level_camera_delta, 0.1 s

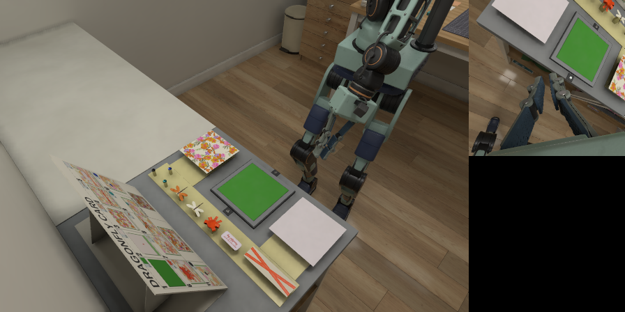R 249 657 624, -39 88 -27, -92 -40 1, 13. Base. Camera 778, 0 74 68, 100 0 0

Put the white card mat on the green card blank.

R502515476493489512499 B500500500
